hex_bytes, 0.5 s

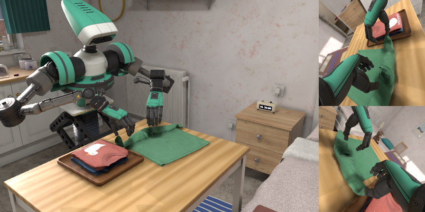R -166 525 1147, 14 99 -2, 98 -14 -13, 47, tips 15 16 124, 21 78 125, 4 78 125, -13 78 122, -27 80 109. L -46 521 1266, -1 100 3, 14 -3 99, 47, tips 15 -16 124, 21 -78 126, 4 -78 125, -13 -78 121, -28 -80 109. Base. Camera 604, -1 33 94, 100 2 0

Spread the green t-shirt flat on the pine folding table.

8B58767969308107C58228008008008008008008008008008008008008008008007798DE82679B803648823800800800800800800800800800800800800800800800800800800
